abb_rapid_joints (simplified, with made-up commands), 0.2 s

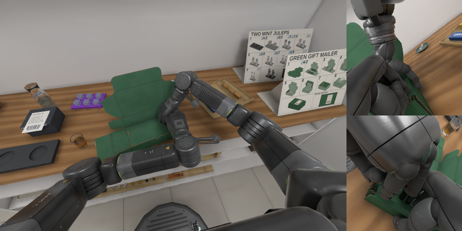R joints 57 23 -53 75 77 -87 -63, 494 -101 839, 4 -17 -98, -21 96 -18, 31, tips 15 23 124, 21 69 126, 4 69 125, -13 70 122, -28 71 109. L joints 48 -1 -84 99 -20 -97 81, 444 -118 880, 49 -1 -87, -87 -1 -49, 0, tips 21 -44 80, 17 -51 125, 6 -44 75, -10 -40 66, -22 -39 60. Torso joints 298. Base. Head -12 48. Camera 83 -17 1385, 63 -14 -77, -21 -98 1
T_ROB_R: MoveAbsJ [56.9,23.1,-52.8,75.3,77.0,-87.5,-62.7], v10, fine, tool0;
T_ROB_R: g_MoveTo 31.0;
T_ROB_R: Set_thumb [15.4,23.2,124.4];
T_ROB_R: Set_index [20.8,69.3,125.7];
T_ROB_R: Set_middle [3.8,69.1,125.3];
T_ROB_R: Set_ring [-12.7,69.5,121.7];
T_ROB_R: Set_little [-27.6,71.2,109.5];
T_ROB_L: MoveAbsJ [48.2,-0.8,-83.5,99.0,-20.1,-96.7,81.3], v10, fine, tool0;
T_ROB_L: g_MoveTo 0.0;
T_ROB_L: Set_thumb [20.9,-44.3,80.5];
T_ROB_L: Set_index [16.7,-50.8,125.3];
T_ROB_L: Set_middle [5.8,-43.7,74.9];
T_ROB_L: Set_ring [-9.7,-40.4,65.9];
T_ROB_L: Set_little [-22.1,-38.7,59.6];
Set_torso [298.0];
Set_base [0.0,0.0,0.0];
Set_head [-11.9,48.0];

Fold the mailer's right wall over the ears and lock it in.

T_ROB_R: MoveAbsJ [56.8,23.3,-52.8,74.9,77.1,-87.4,-63.3], v20, fine, tool0;
T_ROB_R: g_MoveTo 25.3;
T_ROB_R: Set_thumb [15.4,22.2,124.3];
T_ROB_R: Set_index [20.8,63.3,125.7];
T_ROB_R: Set_middle [3.8,64.1,125.3];
T_ROB_R: Set_ring [-12.7,64.5,121.7];
T_ROB_R: Set_little [-27.6,66.2,109.5];
T_ROB_L: MoveAbsJ [47.9,-0.6,-83.6,97.5,-19.3,-96.0,81.3], v40, fine, tool0;
T_ROB_L: Set_thumb [20.9,-43.7,81.2];
T_ROB_L: Set_index [15.9,-53.7,125.0];
T_ROB_L: Set_middle [5.8,-43.7,74.8];
T_ROB_L: Set_ring [-9.7,-40.4,65.8];
T_ROB_L: Set_little [-21.8,-38.4,59.4];
Set_base [0.1,0.0,0.0];
